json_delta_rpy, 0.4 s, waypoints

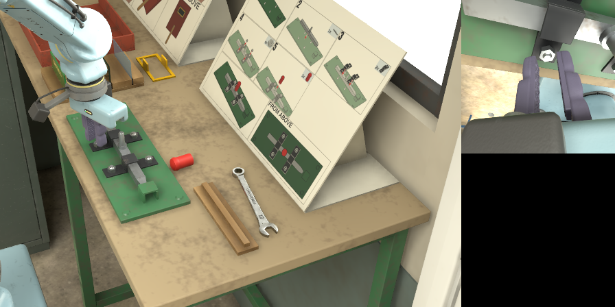R 338 266 953, 1 0 -100, 44 -90 0, 17. Camera 111 -741 1667, 36 72 -60, 90 -43 2

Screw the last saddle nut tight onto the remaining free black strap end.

{"arm": {"position": {"x": -4.1, "y": -5.0, "z": 0.0}, "rotation": {"roll": -0.4, "pitch": 0.0, "yaw": 49.0}}}
